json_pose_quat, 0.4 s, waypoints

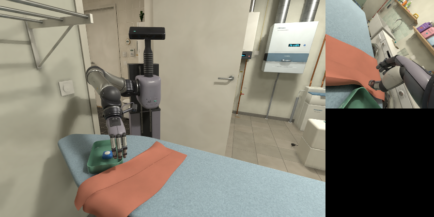R 665 -262 970, 13 0 -99, 99 2 13, 36, tips 13 15 104, 18 63 105, 3 64 105, -10 63 102. Camera 1124 -288 1279, -88 33 -33, 34 94 1
{"arm": {"position": [0.665, -0.262, 0.970], "rotation": [0.045, 0.699, 0.712, 0.046], "gripper": 0.036, "thumb": [0.013, 0.015, 0.104], "index": [0.018, 0.063, 0.105], "middle": [0.003, 0.064, 0.105], "ring": [-0.010, 0.063, 0.102]}}

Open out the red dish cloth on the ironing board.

{"arm": {"position": [0.689, -0.180, 0.941], "rotation": [0.009, 0.711, 0.703, 0.008], "middle": [0.003, 0.063, 0.105]}}
